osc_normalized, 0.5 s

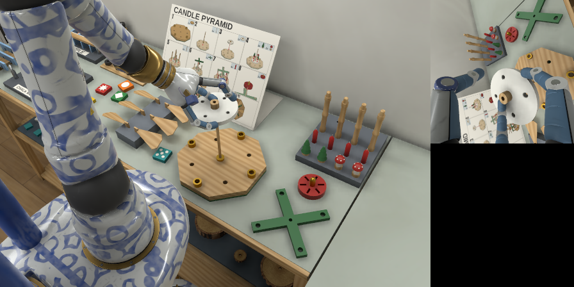R 423 13 260, 50 -50 -70, -35 63 -70, 74, tips 0 -44 147, 39 22 146, -40 22 147. Base. Camera -122 -447 879, 52 46 -72, 60 -80 -8

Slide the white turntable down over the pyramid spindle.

[0.026, 0.025, -0.300, -0.007, 0.013, -0.001, 0.17, 0.000, 0.000, 0.000, -0.006, 0.000, 0.000, 0.010, 0.000, 0.000, 0.000, 0.000, 0.000]
